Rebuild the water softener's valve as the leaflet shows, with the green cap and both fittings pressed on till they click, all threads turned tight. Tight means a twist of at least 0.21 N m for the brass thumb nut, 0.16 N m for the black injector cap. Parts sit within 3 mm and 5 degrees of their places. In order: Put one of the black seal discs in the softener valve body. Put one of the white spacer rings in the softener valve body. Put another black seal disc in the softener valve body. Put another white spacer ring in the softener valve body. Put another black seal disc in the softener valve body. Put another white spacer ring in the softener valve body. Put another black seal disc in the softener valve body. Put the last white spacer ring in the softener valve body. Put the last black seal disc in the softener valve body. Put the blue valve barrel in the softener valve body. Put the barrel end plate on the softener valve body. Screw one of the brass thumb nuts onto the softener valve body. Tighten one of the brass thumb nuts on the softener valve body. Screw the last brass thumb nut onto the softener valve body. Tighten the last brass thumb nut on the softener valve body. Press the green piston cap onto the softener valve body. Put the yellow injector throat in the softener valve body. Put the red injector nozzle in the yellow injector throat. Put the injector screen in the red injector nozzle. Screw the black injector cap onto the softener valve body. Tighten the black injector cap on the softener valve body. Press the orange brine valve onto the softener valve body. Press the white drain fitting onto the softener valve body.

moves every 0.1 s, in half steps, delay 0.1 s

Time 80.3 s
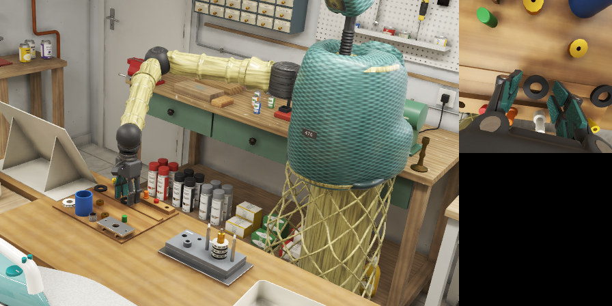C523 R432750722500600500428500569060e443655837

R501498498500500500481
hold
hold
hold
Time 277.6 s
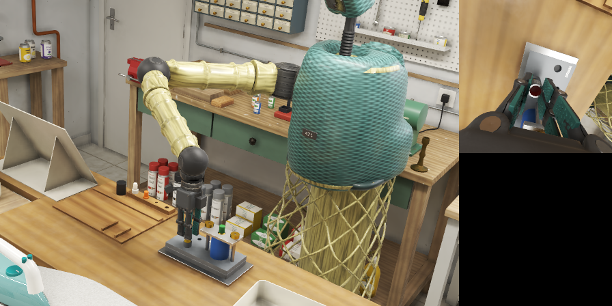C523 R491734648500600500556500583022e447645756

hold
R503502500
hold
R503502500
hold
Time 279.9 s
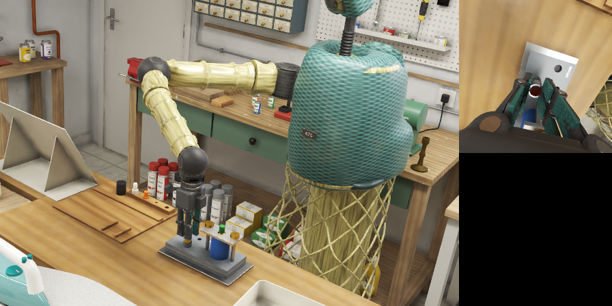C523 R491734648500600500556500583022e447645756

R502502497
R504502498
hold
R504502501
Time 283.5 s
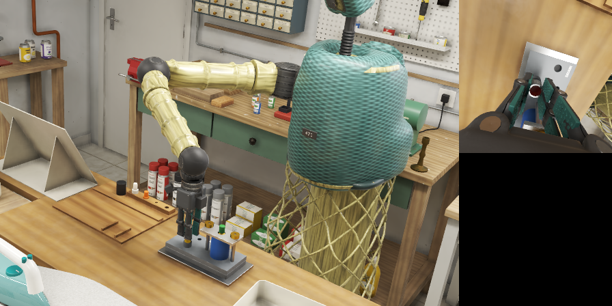C523 R491734648500600500556500583022e447645756

hold
R502502501
R504502498
R504502495
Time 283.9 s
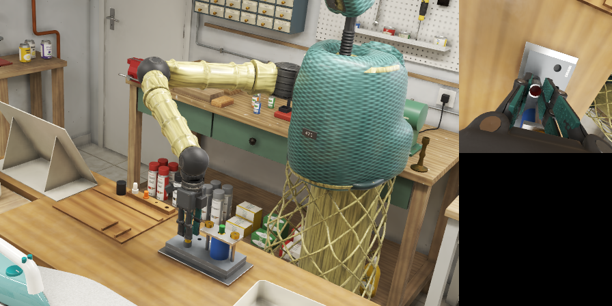C523 R491734648500600500556500583022e447645756

R502502497
R500502500
R499502502
hold
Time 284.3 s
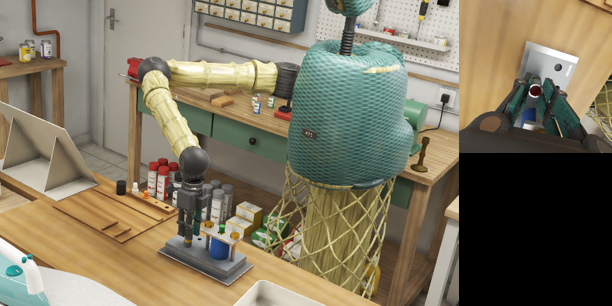C523 R491734647500600500556500583022e447645755

R499502502
hold
R499502502
hold
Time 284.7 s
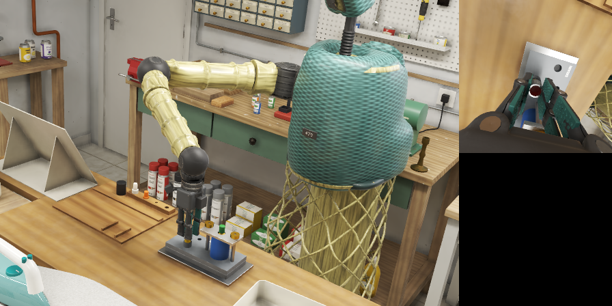C523 R491734648500600500556500583022e447645755

R499502502
hold
R500504500
R502508497
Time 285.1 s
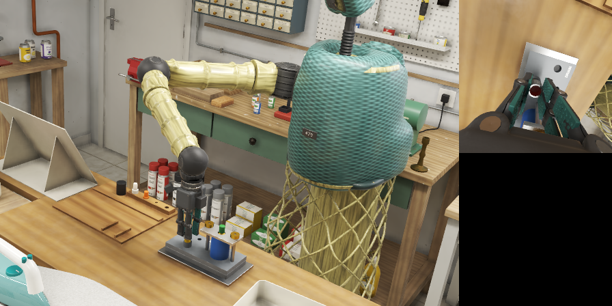C523 R491734648500600499556500583022e447645756

hold
hold
hold
R502500501
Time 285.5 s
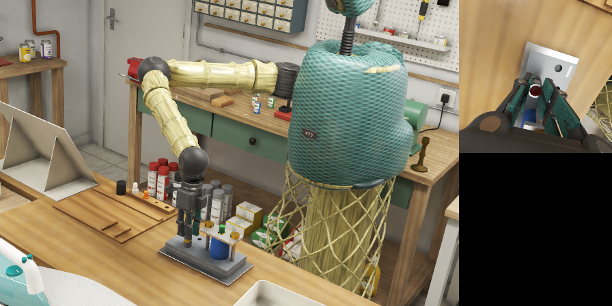C523 R491734647500600499556501583022e447645755

R500494500
R500494497504500498500
R500496497505500496500
R500498497505500496500
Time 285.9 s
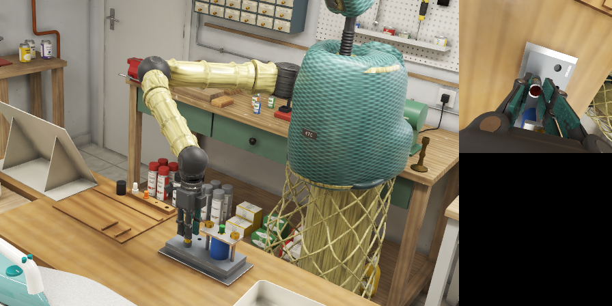C523 R491733647501600501556498583022e447644755

R501498498505500496500
hold
hold
hold
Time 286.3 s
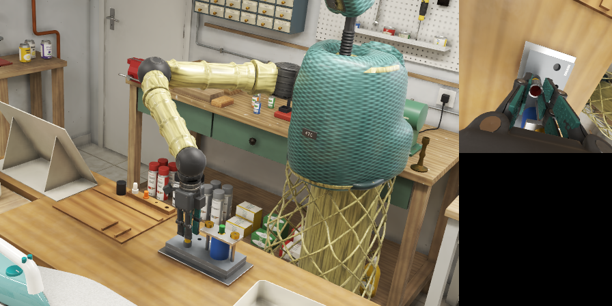C523 R491733647503600504556495583022e448644753

R498502499
R498506499
R500506500
R499504502e499510502
hold
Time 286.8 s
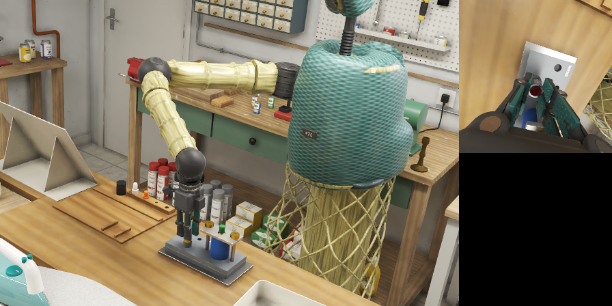C523 R491734647503600504556495583022e448645753

R502502501
hold
R502502501
R503504502
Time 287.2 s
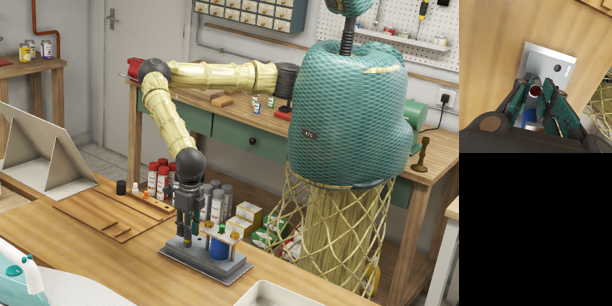C523 R491734647503600504556495583022e448646754

hold
hold
R502504501
hold
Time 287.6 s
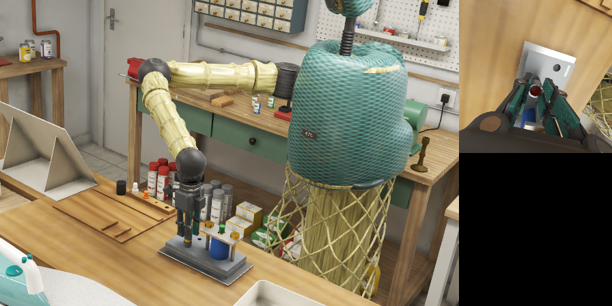C523 R491734647503600504556495583022e448646754

hold
R500504500
R500506500499500502500
R500506500498500503500
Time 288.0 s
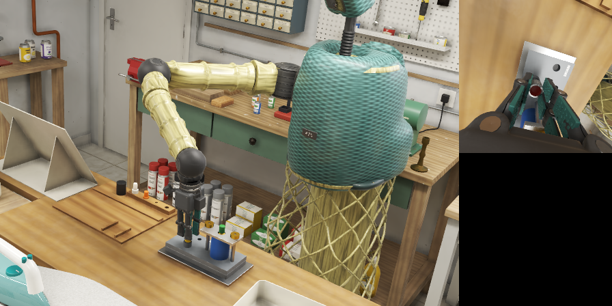C523 R491734647503600504556495583022e448646754

hold
R500508500496500502500
hold
hold
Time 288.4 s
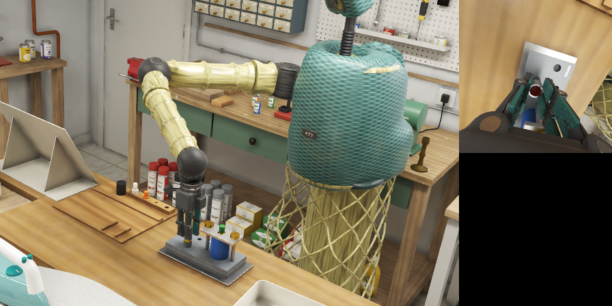C523 R491734648502600502556498582022e447645754

R500508500499498502500
R501508498499500502500
R500506500499506502500
R500504500499512502500
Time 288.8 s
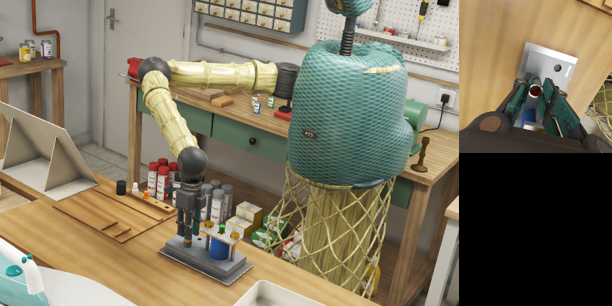C523 R491734647501600501557499582022e447645755

R502502501499514502500
R503500500500516500500
R501496498500518500500e500502500
R501494498499518502500
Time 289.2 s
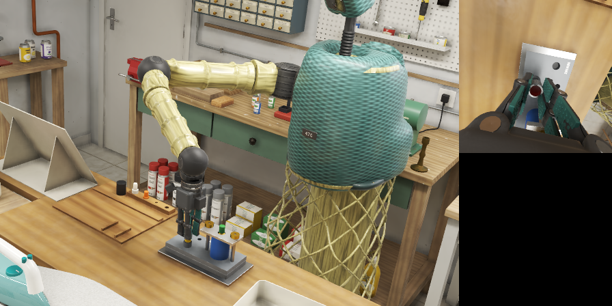C523 R491734648501600500564499576022e447644755

R500494500499516502500
R500494500499512502500
R502496501500506500500
hold
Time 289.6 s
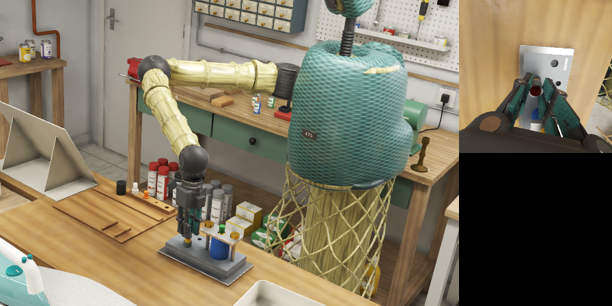C523 R491732648500600500573500568022e447644755

R500500500
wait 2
R501504498
R501510498
R500512500
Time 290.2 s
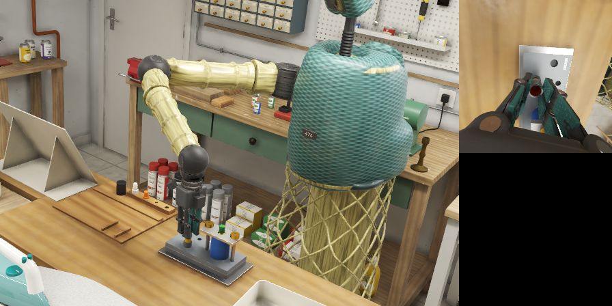C523 R491733648500600500574500568022e447644755

R500508500
R500504500
hold
hold
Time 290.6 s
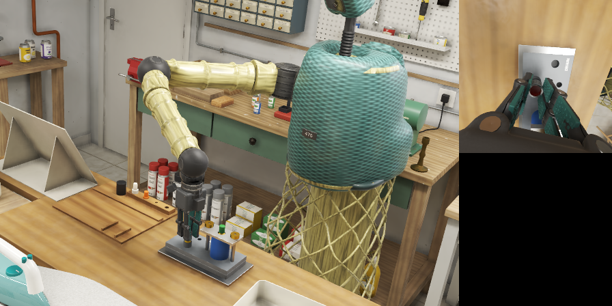C523 R491735648500600500574500568022e447644755

R503500500
R503508500e499510502
R502514501e500516497
R500512500
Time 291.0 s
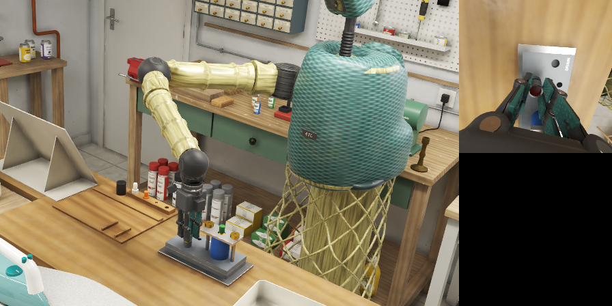C523 R491736648500600500574500568022e447645755

hold
hold
R502502501500500500512
R500502500
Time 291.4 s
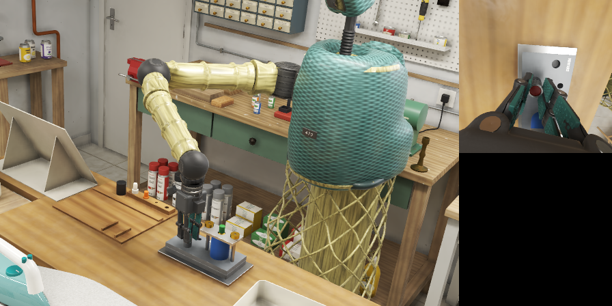C523 R491737647500600500574500568022e447646755

hold
hold
R502496501
R500474500
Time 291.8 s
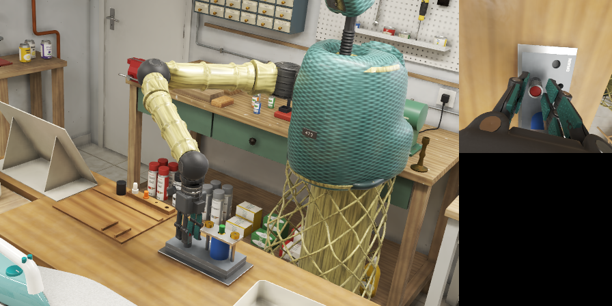C523 R491737647500600500574500568034e447646755

R500448500
R503422500e500464510
R499410504e498460519
R480418527500498500500e490462543
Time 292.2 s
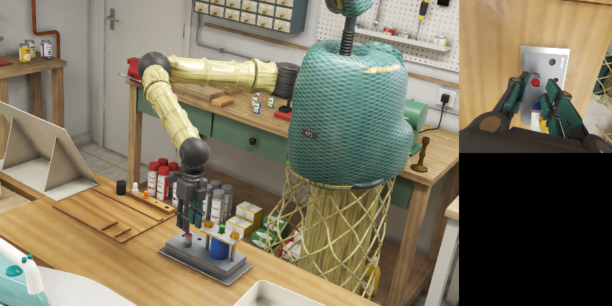C523 R491724648500600500574500568034e447641756

R458440556500496500500e480472573
R444466578501494498500e476488588
R438486586503494500514e476498598
R436496587502494501500e480502600
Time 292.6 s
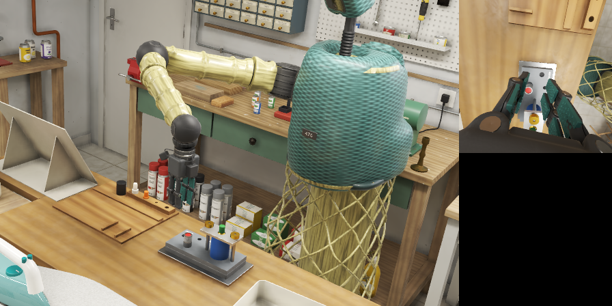C523 R481713661500600499571500570034e443635770

R435498589500494500500e483504605
R437500590501494498500e488504602
R436502592503494500500e492512604
R436500587502492501500e497512600
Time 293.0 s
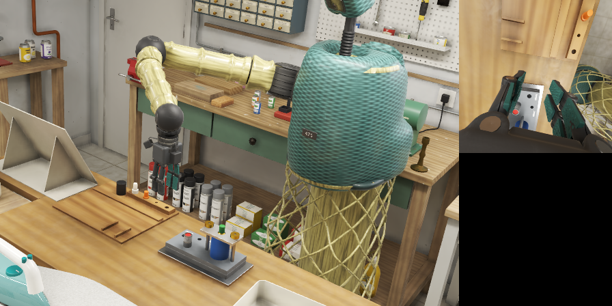C523 R467713680500600499568500574048e440635793

R439500587502492501500e501512598
R438498589502494501500e505510599
R436498587500494500500e510510600
R436500587501494498500e513514595
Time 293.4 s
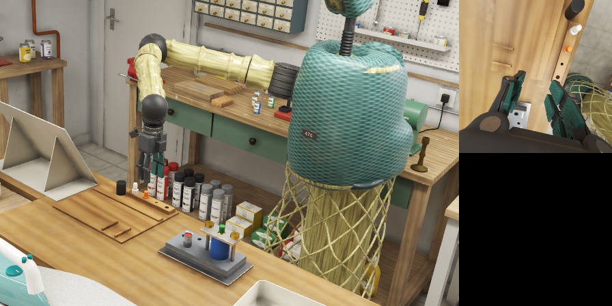C523 R453713700500600499564501577048e440638816

R436502587503494500500e516518592
R436504587502494501500
R438506589502494501500
R439516587502494501500
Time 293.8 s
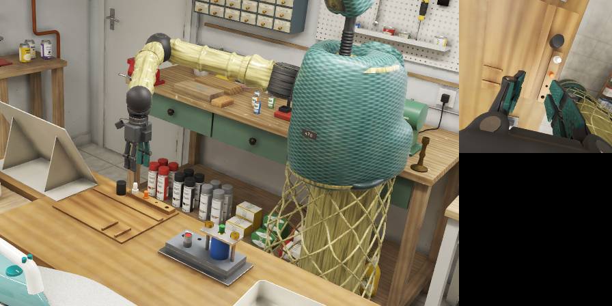C523 R439713719500600499560500580048e443642836

R441528581502494501500
R450546570502494501500e519530554
R461556555500496500500
R475562536
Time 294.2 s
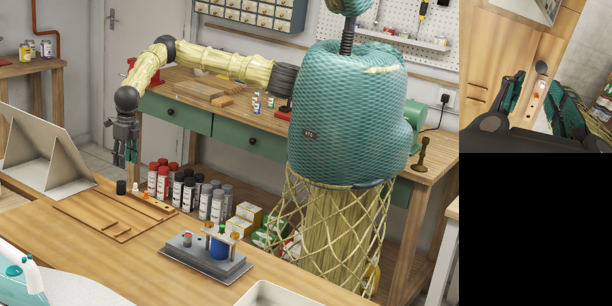C523 R426721736500600500556500583048e448646852

R488558519
R498548506502498501500
R500534500
R501516498
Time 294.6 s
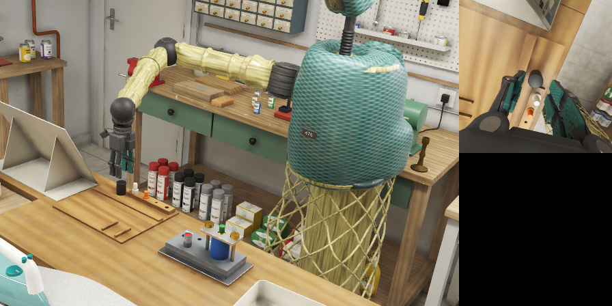C523 R424733740500600500555500583048e449650855

hold
R503498500
hold
hold
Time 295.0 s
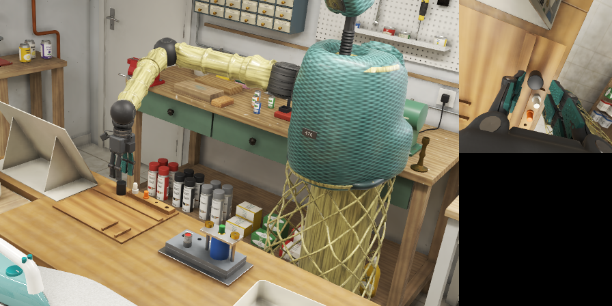C523 R424734740500600500555500583048e449650854

hold
R501498498
R502498497
hold
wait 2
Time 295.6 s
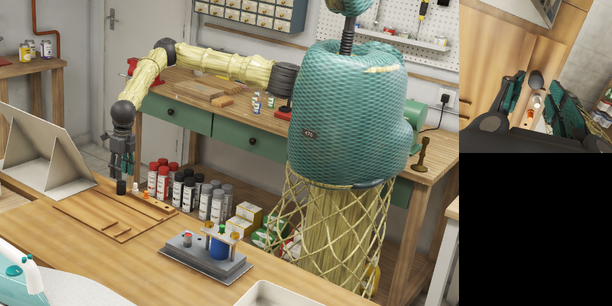C523 R424734739500600500555500583048e449650854

R502520501
R502540501
R500542500
R500530500
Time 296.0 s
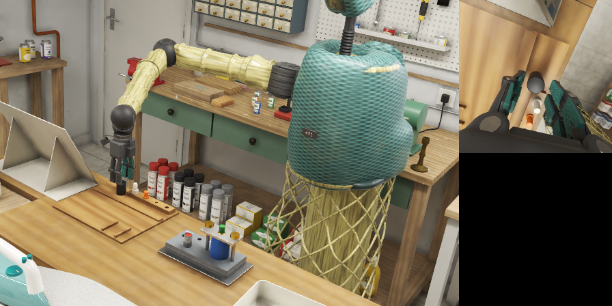C523 R424740739500600500555500583048e448650853

R502514501
hold
hold
R501498498500500500480
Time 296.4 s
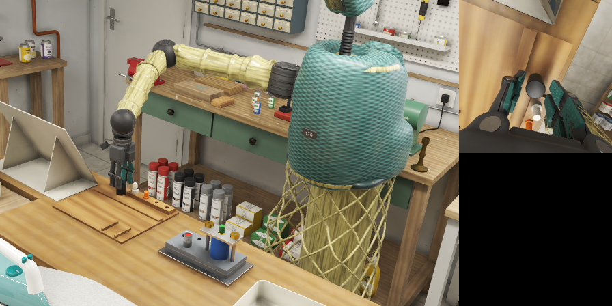C523 R424743740500600500555500583048e448651852

hold
hold
hold
R500496500
R500482500500500500494
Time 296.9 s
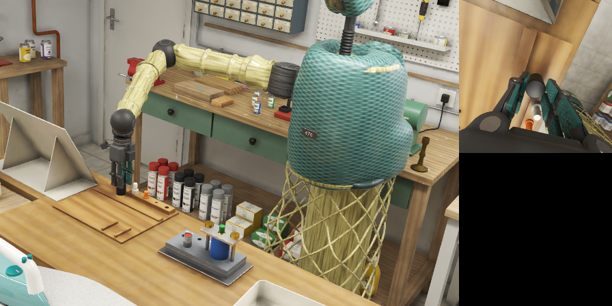C523 R424743739500600500555500583033e448651852

R501468498
R503464500
R502470501
R500482500
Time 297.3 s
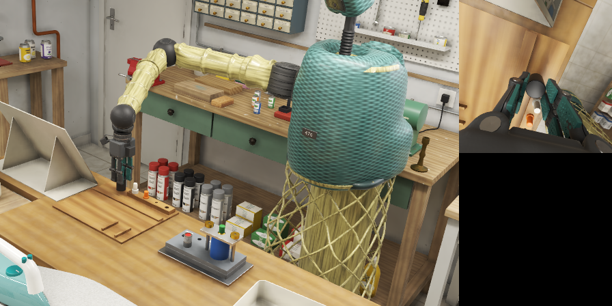C523 R424738739500600500555500583033e448650853

R501494498
hold
hold
R503474500e502504504
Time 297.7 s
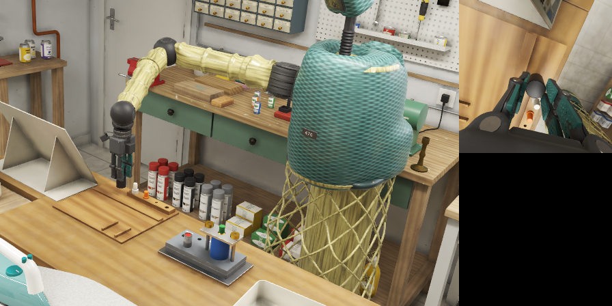C523 R424735739500600500555500583033e449649854

R501446498
R501420498
R506404492
R518404476
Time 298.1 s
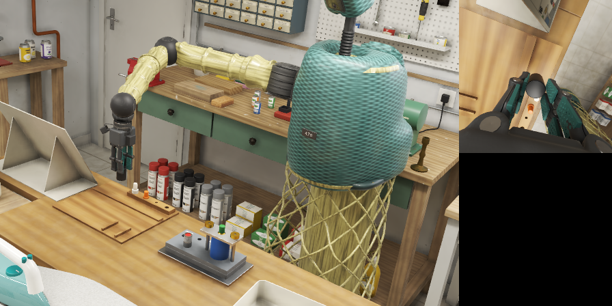C523 R424725739500600500555500583033e450648856

R533412457
R547434435e482474451
R556458419e477476435
R564478413500502500500e475478424
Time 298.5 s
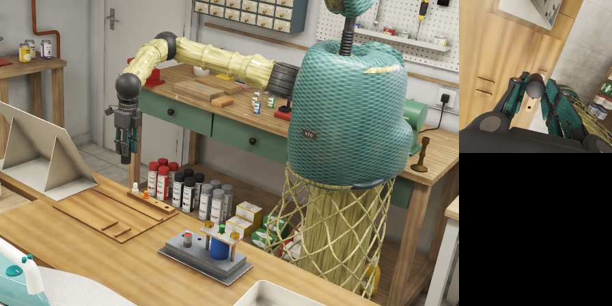C523 R429708733500600500555500583033e448642850

R565488411e476482419
R566498412
R565500411
R565500411e486480406
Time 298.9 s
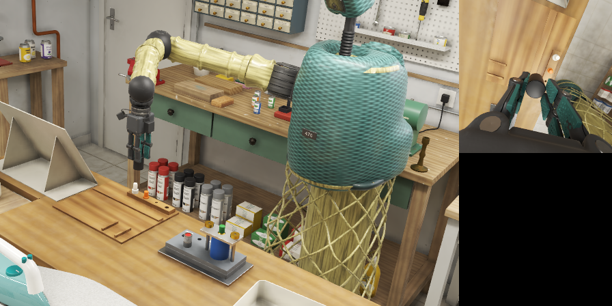C523 R442704714500600500556500583033e442638832

R565498411e488486406
R565498411e491490406
R565498411e495488404
R566502412e500486400
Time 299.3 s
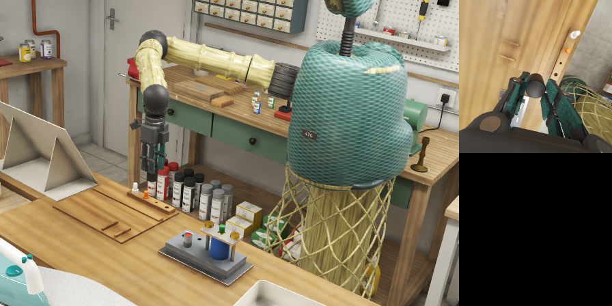C523 R458704692500600500556500583033e440634811

R566500409e504488398
R566500409e508492400
R565500411e512492401
R564500413e516494402
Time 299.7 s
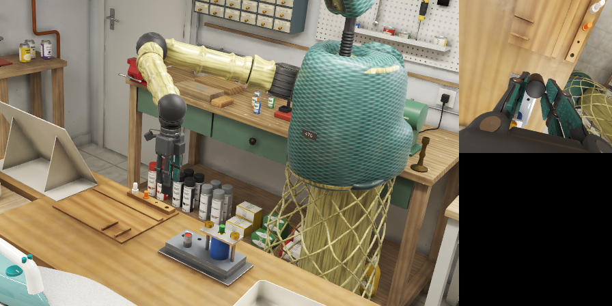C523 R473704673500600500556500583033e441631788

R565504414e521496403
R561508419e524500405
R551514429e522504421
R535532454e515516444
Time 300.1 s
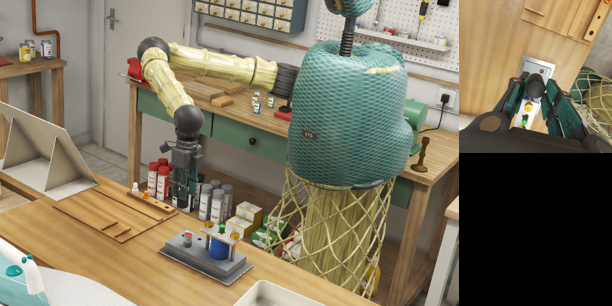C523 R486705654500600501556499583033e445630766

R517552478e506528469
R505562494e500530487
R500560500e498530493
R502548501
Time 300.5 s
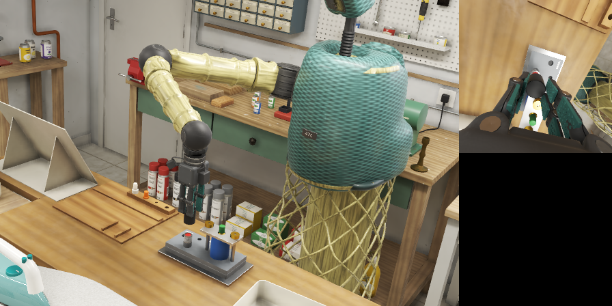C523 R491715647500600500556500583033e448635757

R500532500
R502518501
hold
hold
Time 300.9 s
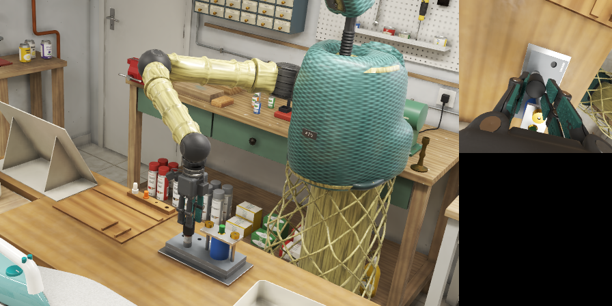C523 R491722647500600500556500583033e447639756

hold
hold
R500502500
R500506500
R501512498
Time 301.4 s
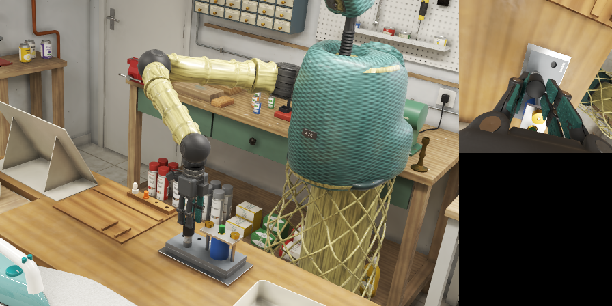C523 R491723647500600500556500583033e447639756

R501514498
hold
R500502500
hold
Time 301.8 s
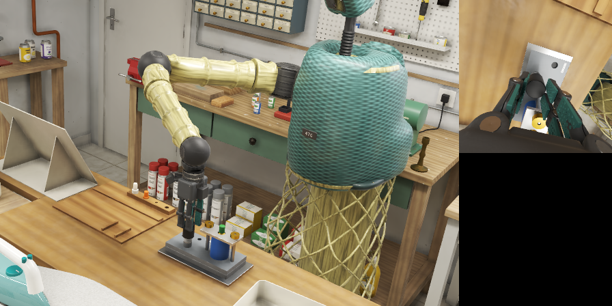C523 R491725647500600500556500583033e447640756

hold
R501514498e500516497
R501528498
R500530500
R500520500
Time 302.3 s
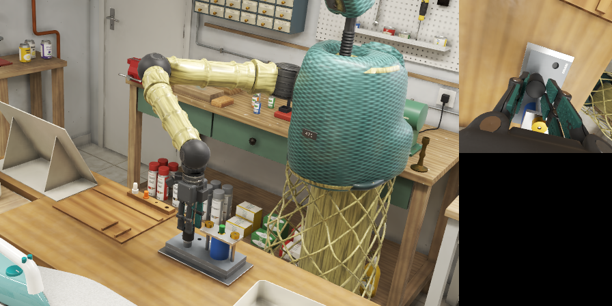C523 R491728647500600500556500583033e447642755

R502510501
hold
hold
hold
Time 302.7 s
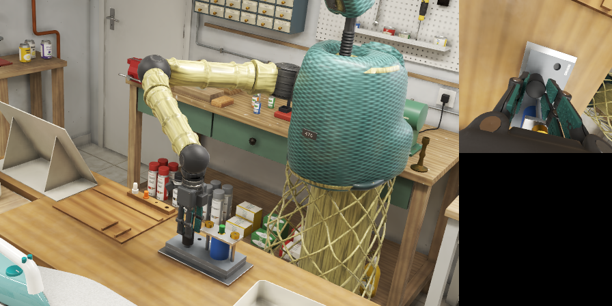C523 R491731647500600500556500583033e447643755

hold
R501506498
R501512498
hold
hold
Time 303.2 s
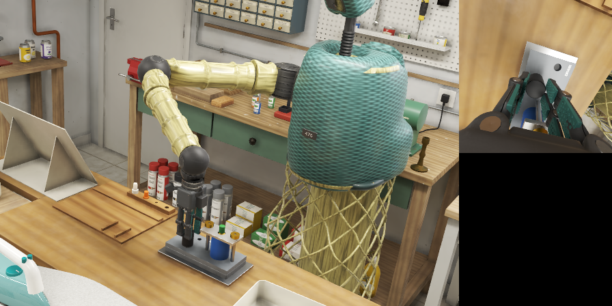C523 R491733647500600500556500583033e447644755

R501502498500542500490e499506502
R501502498500584500500
R503502500499600502500e501494498
R503502500499602502500e500500500
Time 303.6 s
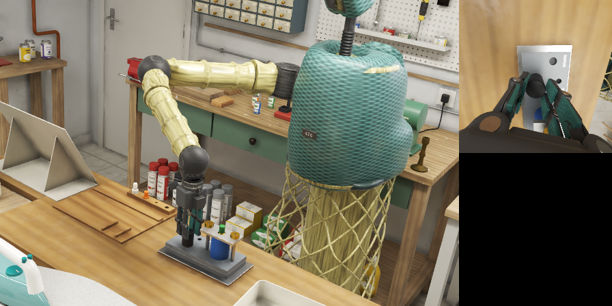C523 R491733647500600500584500554033e447643754

R503502500500602500500
R503502500500600500500e501494498
R503502500499600502500e500500500
R503502500499602502500
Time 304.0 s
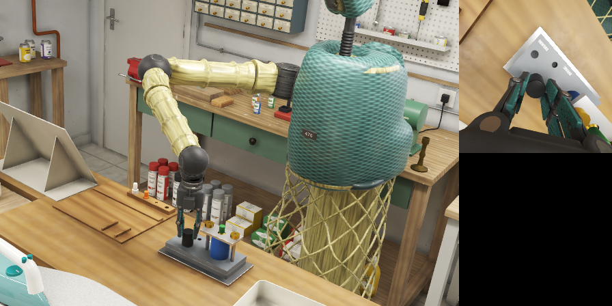C523 R491733647500600500598500481033e448642754

R503502500500602500500e501494498
R503502500500602500500e500500500
R504502501500600500500
R506502499500600500500e501494498
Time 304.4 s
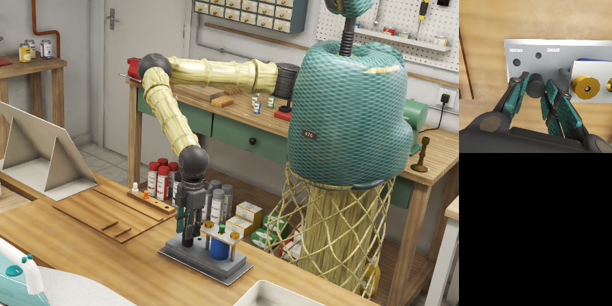C523 R491733647500600500557500418033e448641754

R506502499500600500500e500500500
R506502499500600500500
R504502498500602500500e501494498
R504500498498600499500e500500500
